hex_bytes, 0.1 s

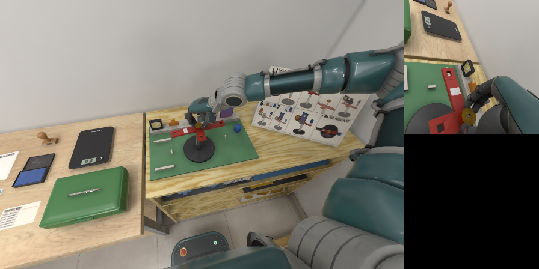R -14 444 379, -2 100 2, -86 -3 50, 22, tips 13 29 124, 24 65 125, 7 66 125, -10 43 56, -22 42 51. Base. Head -13 53. Camera 634, 0 80 60, 100 0 0

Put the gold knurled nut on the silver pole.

8008008008097F5956ED4800800800800800800800800800800800800800800800800800800800800
